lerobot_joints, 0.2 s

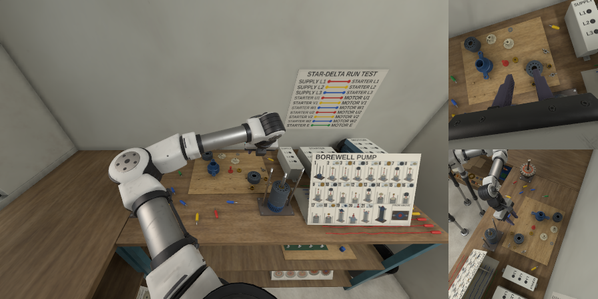R joints -58 100 76 118 108 88 -73, 777 15 242, 56 14 -82, 22 -98 -1, 36. Torso joints 637. Base. Camera 255 21 624, 78 19 -59, 24 -97 0
{"j1.pos": -58.3, "j2.pos": 100.3, "j3.pos": 76.2, "j4.pos": 117.9, "j5.pos": 108.2, "j6.pos": 87.6, "j7.pos": -72.9, "grip.pos": 33, "t1.pos": 637.2, "forward.pos": 0.0, "left.pos": 0.0, "turn_left.pos": 0.0}

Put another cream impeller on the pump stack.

{"j1.pos": -58.3, "j2.pos": 97.5, "j3.pos": 79.9, "j4.pos": 111.3, "j5.pos": 111.6, "j6.pos": 82.5, "j7.pos": -66.1, "grip.pos": 33, "t1.pos": 637.2, "forward.pos": -0.2, "left.pos": -0.1, "turn_left.pos": 0.0}
